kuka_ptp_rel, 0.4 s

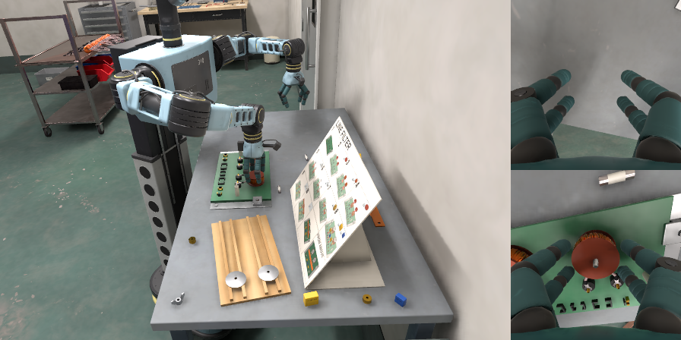R joints 91 20 -113 114 -98 69 -13, 341 -20 48, 0 0 -100, 31 -95 0, 55, tips 19 -36 131, 19 36 131, -19 36 131, -19 -36 131. L joints 115 110 -114 134 -96 96 -108, 299 401 150, 0 0 -100, -69 -73 0, 56, tips 18 36 131, 19 -36 131, -19 -36 131, -19 35 131. Torso joints 746. Base. Camera 882 -922 713, -44 73 -53, 87 48 -6

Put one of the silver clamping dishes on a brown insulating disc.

R: PTP_REL {A1 4.00, A2 6.08, A3 2.82, A4 2.83, A5 4.60, A6 2.97, A7 -0.30}
R: GRIP(52.6)
R: SET_thumb({thumb_x -0.3, thumb_y 1.2, thumb_z 0.8})
R: SET_index({index_x 0.0, index_y -1.9, index_z 0.0})
R: SET_middle({middle_x 0.0, middle_y -1.0, middle_z 0.0})
R: SET_ring({ring_x 0.0, ring_y 1.0, ring_z 0.0})
L: PTP_REL {A1 0.01, A2 -0.05, A3 0.01, A4 0.07, A5 0.01, A6 0.02, A7 0.12}
L: GRIP(56.1)
